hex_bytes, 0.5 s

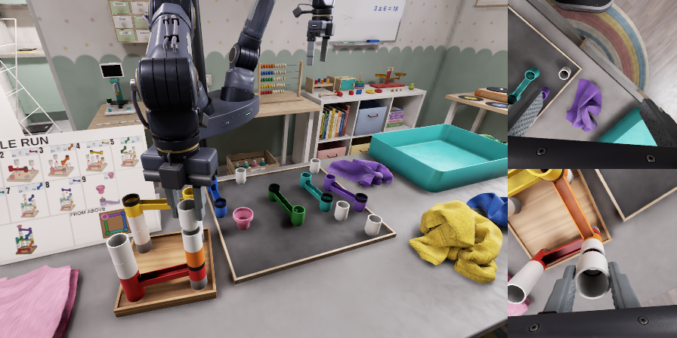R -116 301 368, 0 100 0, 99 0 -15, 35. L 223 120 984, 0 100 0, 56 0 83, 110. Base. Camera 1298, 0 50 87, 100 -1 0

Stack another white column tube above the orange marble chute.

8097FB8C4800800800BAE800800800800800800000800800800
